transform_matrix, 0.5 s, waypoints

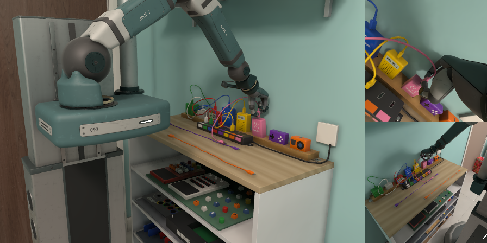R 35 682 105, 0 17 -98, -1 98 17, 2, tips 17 34 107, 18 57 108, 7 45 62. Base. Camera 813 -273 376, -78 58 -24, 60 80 1
matrix: -1.000 -0.013 -0.004 0.035 -0.013 0.985 0.173 0.682 0.002 0.173 -0.985 0.105; gripper: 0.002; thumb: 0.017 0.034 0.107; index: 0.018 0.057 0.108; middle: 0.007 0.045 0.062
base: 0.000 0.000 0.000

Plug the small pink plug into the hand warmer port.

matrix: -1.000 -0.013 -0.004 0.035 -0.013 0.985 0.173 0.682 0.001 0.173 -0.985 0.103; gripper: 0.000; thumb: 0.017 0.044 0.102; index: 0.020 0.047 0.102
